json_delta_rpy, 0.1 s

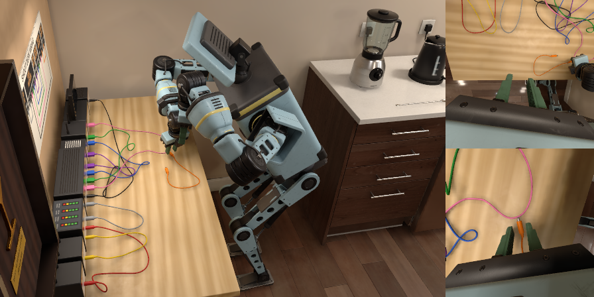R 412 -33 32, 14 -31 -94, -91 -42 1, 26. L 410 287 320, 13 -3 -99, -22 -98 0, 31. Base. Camera 589 1504 1184, -21 -78 -59, -97 22 5

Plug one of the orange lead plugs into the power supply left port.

{"right": {"position": {"x": 0.0, "y": 0.0, "z": -5.6}}}
